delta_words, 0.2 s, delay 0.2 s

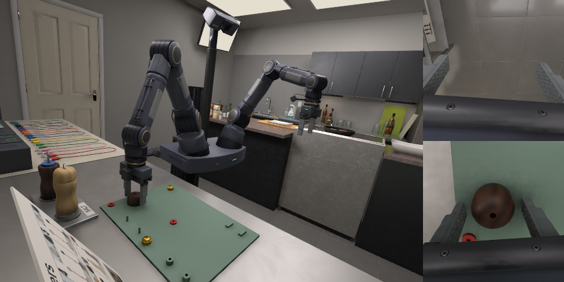R -225 398 660, 0 100 0, 85 0 -53, 70. L 462 152 964, 0 100 0, 71 0 71, 110. Base. Camera 1291, 3 25 97, 99 -11 0

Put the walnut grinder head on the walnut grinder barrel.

R down 8 tipaway 0 L right 0 tipaway 0 B500500500
